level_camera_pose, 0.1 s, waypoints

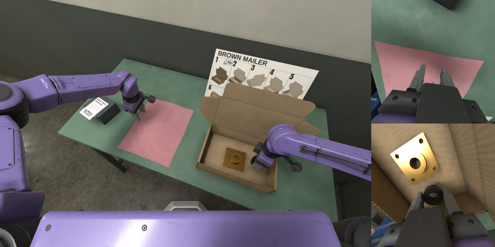R 298 643 210, 0 100 0, 59 0 81, 49. L -223 635 441, 0 100 0, 36 0 93, 40. Base. Head 0 58. Camera 1515, 0 85 52, 100 0 0
R575661302500600500559500581049 L444659360500600500536500593040 B500500500 E500500

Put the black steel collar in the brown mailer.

R575668302500600501559499581039 B500500501
